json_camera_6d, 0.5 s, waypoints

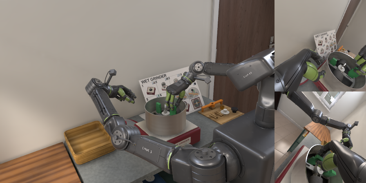R 175 76 1085, -17 92 35, -86 4 -52, 9, tips 15 32 124, 24 55 125, 6 57 125, -10 43 56, -22 42 51. L -23 40 1123, 79 57 21, -4 40 -92, 26, tips 15 -26 124, 24 -67 125, 6 -68 125, -10 -40 66, -21 -39 59. Base. Camera 748, -8 -91 -40
{"right": {"position": [0.175, 0.076, 1.085], "rotation": [0.490, 0.389, -0.780, -0.855, 0.042, -0.516], "gripper": 0.009, "thumb": [0.015, 0.032, 0.124], "index": [0.024, 0.055, 0.125], "middle": [0.006, 0.057, 0.125], "ring": [-0.010, 0.043, 0.056], "little": [-0.022, 0.042, 0.051]}, "left": {"position": [-0.023, 0.040, 1.123], "rotation": [0.611, -0.716, -0.338, -0.042, 0.397, -0.917], "gripper": 0.026, "thumb": [0.015, -0.026, 0.124], "index": [0.024, -0.067, 0.125], "middle": [0.006, -0.068, 0.125], "ring": [-0.010, -0.040, 0.066], "little": [-0.021, -0.039, 0.059]}, "base": [0.000, 0.000, 0.000]}

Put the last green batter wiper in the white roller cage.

{"right": {"position": [0.174, 0.084, 1.086], "rotation": [0.490, 0.385, -0.782, -0.865, 0.104, -0.491], "gripper": 0.000, "thumb": [0.018, 0.053, 0.117], "index": [0.021, 0.044, 0.120], "middle": [0.006, 0.049, 0.121], "ring": [-0.010, 0.043, 0.056], "little": [-0.021, 0.042, 0.051]}, "left": {"position": [-0.023, 0.040, 1.123], "rotation": [0.611, -0.716, -0.338, -0.041, 0.397, -0.917], "gripper": 0.027, "thumb": [0.015, -0.026, 0.124], "index": [0.024, -0.068, 0.126], "middle": [0.006, -0.068, 0.125], "ring": [-0.010, -0.040, 0.066], "little": [-0.021, -0.039, 0.059]}, "base": [0.000, 0.001, 0.000]}
